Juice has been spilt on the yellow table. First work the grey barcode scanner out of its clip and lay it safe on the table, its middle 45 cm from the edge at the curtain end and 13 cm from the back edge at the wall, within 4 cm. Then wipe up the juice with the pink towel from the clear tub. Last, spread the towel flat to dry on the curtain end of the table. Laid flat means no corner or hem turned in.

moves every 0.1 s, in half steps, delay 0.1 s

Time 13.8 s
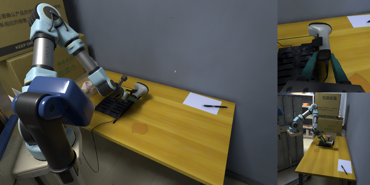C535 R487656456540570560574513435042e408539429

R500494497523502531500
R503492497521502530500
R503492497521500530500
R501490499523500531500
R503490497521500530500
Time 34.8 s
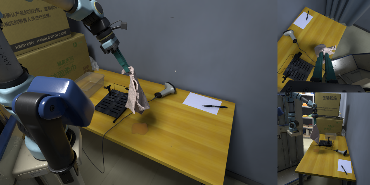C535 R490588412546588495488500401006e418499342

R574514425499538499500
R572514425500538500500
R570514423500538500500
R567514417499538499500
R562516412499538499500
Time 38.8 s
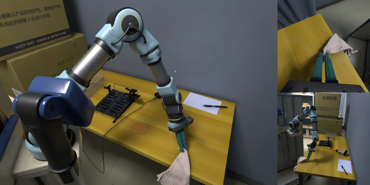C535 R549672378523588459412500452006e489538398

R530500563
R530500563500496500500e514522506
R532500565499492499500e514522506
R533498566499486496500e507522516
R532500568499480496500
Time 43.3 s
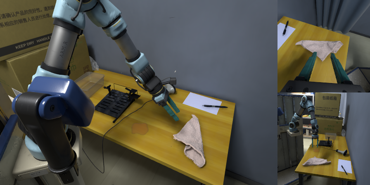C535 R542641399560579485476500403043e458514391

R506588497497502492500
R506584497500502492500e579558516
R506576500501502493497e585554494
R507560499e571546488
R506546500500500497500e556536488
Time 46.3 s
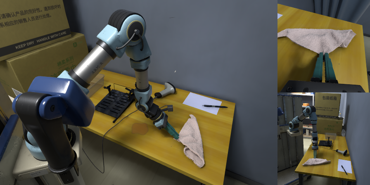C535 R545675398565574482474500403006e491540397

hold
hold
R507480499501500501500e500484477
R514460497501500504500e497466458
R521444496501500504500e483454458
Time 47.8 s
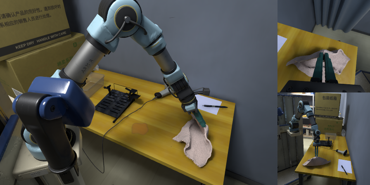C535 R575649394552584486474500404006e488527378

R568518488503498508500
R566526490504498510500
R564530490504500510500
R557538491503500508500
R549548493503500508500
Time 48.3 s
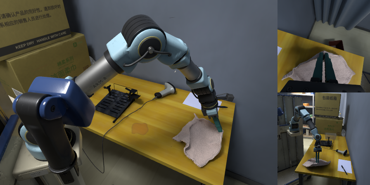C535 R593656392544589488474500404005e504540366

R544556493503500508500
R537558494501500507500
R527552496501500504500
R518538498501498504535
R510520499
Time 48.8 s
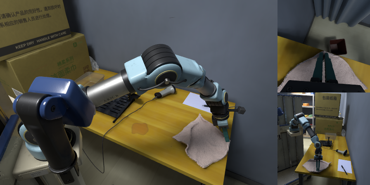C535 R603671390537592490474500404005e515558362

hold
hold
hold
hold
hold
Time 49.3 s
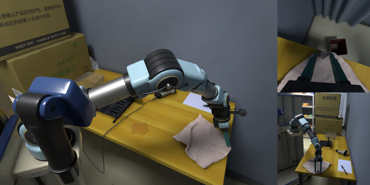C535 R604673390536593490474500403040e517561361

hold
hold
R501480499
R500458497
R489440497
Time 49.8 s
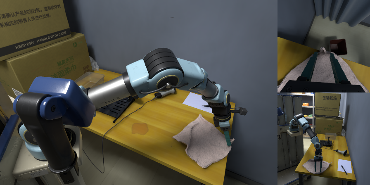C535 R605670390537593490474500403040e517561361

R472432500499500496503
R446436506497500492500
R424448512499500490500
R415454512499498490500
R415456512496498490503
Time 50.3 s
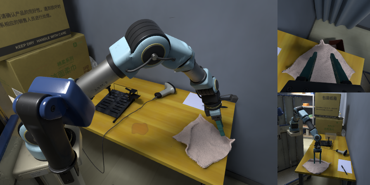C535 R591654391543590490475501403043e506542363

R415456512496498490500
R415454512499498490500
R415454509499500490500
R415456512496500490503
R418458512496500490500
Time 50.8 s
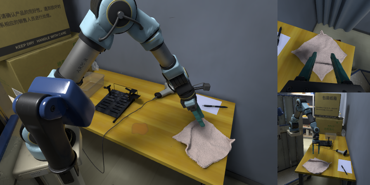C535 R567642395552585488476501403049e485522372

R427462509497500492500
R445470507497498494500
R462480505499498496500
R480490503499500499500
hold
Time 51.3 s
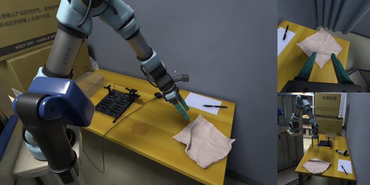C535 R552634397558581487478500403049e469512375

hold
hold
R501506499500494500500
R506516500500484500500
R510526499500474500500
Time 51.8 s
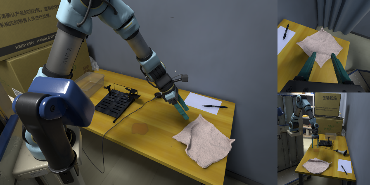C535 R552635397558581489481500402049e468512375

R513532498500468503497e527512487
R511538497500466503500e537514474
R511538497500464503500e545518460
R511538500500462503500e553520443
R511538500501462501500e556526432
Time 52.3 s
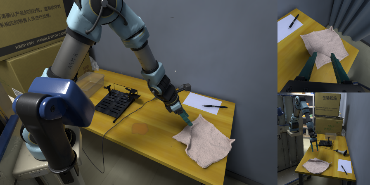C535 R555645396557582506512499401046e477516370

R511538500501462501500e556530426
R513538498501462501497e555534425
R513536498501462501500e552538425
R510538499500460503500e548542426
R508538497499462501500
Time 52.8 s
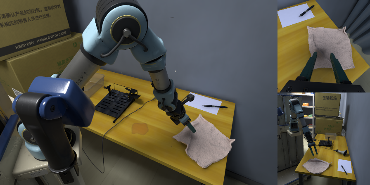C535 R558656396549583525547499411043e492524352

R508540497500464500500
R507544499501470501500
R504546499501478501500
R503542500500488500500
R500536500
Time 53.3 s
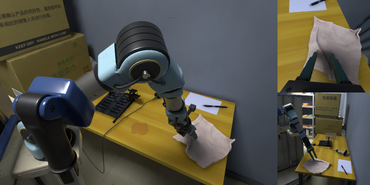C535 R561668396540584537569500428043e503538337

R499532499
R499528499500500500511
R499516499
R500504500
hold
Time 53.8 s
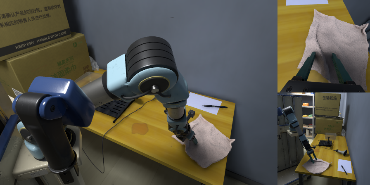C535 R561675396539584538570499428054e508545335

hold
hold
hold
hold
hold
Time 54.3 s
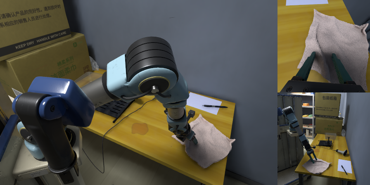C535 R561675396539584538570500428054e508545335

hold
hold
hold
hold
hold
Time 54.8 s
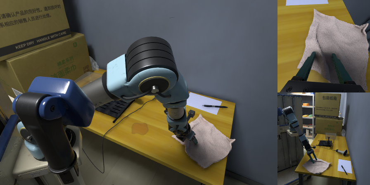C535 R561675396539584538570500428054e508545335

hold
hold
hold
hold
hold
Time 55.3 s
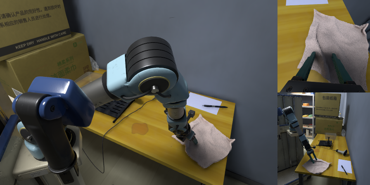C535 R561675396539584538570500428054e508545335

hold
hold
hold
hold
hold
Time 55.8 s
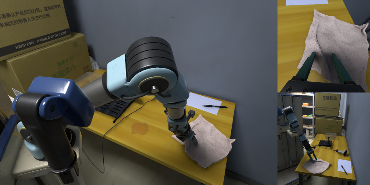C535 R561675396539584538570500428054e508545335

hold
hold
hold
hold
hold
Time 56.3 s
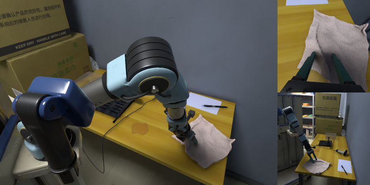C535 R561675396539584538570500428054e508545335

hold
hold
hold
hold
hold
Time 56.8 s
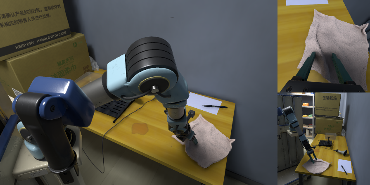C535 R561675396539584538570500428054e508545335

hold
hold
hold
hold
hold
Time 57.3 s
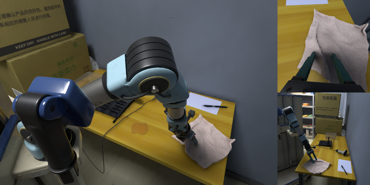C535 R561675396539584538570500428054e508545335

hold
hold
hold
hold
hold
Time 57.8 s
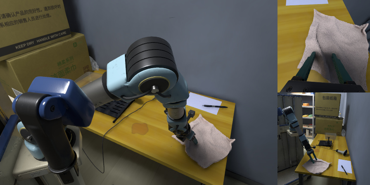C535 R561675396539584538570500428054e508545335

hold
hold
hold
hold
hold
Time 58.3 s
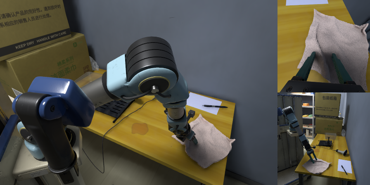C535 R561675396539584538570500428054e508545335

hold
R499500499500500500513
hold
hold
hold
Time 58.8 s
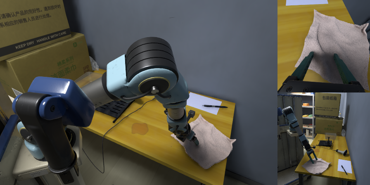C535 R561675395540584538570500428067e508545335

hold
hold
hold
R489502503500508500500
R477500506500516500500
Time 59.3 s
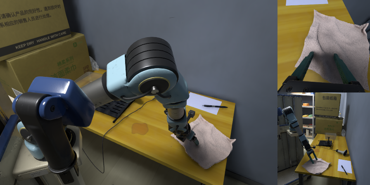C535 R561675395540584538569500428067e508545335

R465500507500524503500
R453502507500532503500
R449500509500536500500
R446500509499538501500
R445500507499538501500e492486565
